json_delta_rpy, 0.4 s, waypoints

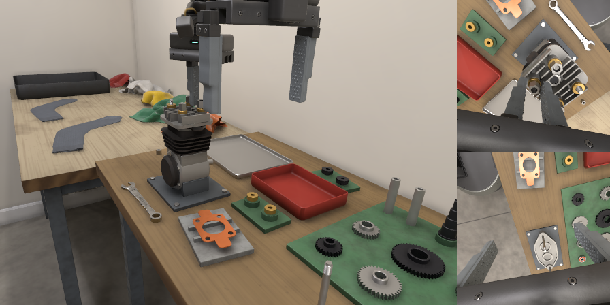R 442 -299 266, 0 0 -100, 100 6 0, 110. L 497 -31 202, 0 0 -100, -56 83 0, 21. Base. Camera 235 -590 339, 47 80 -37, 87 -49 3

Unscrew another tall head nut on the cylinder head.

{"right": {"position": {"x": 0.0, "y": 0.1, "z": 0.0}}, "left": {"position": {"x": 0.1, "y": 0.1, "z": 0.1}, "rotation": {"roll": 0.0, "pitch": 0.0, "yaw": 0.1}, "grip": 0.00}, "base": {"forward": -0.1, "left": 0.0, "turn_left": 0.0}}
